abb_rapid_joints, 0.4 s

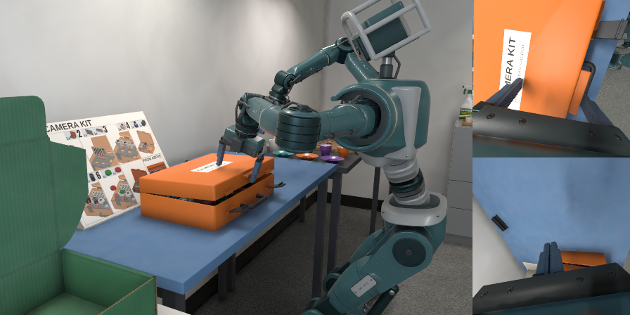R joints 137 27 -132 110 -70 47 155, 481 -92 183, 34 17 -92, -94 -2 -35, 1. L joints 90 83 -84 132 86 -77 -40, 382 293 123, 31 -14 -94, -95 -2 -31, 108. Torso joints 336. Base. Camera -187 1334 417, 47 -86 -21, -88 -48 1
T_ROB_R: MoveAbsJ [137.1,27.2,-132.1,110.1,-69.7,46.8,155.3], vmax, fine, tool0;
T_ROB_R: g_MoveTo 0.8;
T_ROB_L: MoveAbsJ [90.2,83.1,-84.1,132.2,85.5,-76.6,-40.4], vmax, fine, tool0;
T_ROB_L: g_MoveTo 108.5;
Set_torso [336.2];
Set_base [0.0,0.0,0.0];

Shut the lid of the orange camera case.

T_ROB_R: g_MoveTo 5.4;
T_ROB_L: MoveAbsJ [88.9,83.4,-84.8,132.6,84.1,-75.3,-40.2], vmax, fine, tool0;
T_ROB_L: g_MoveTo 108.1;
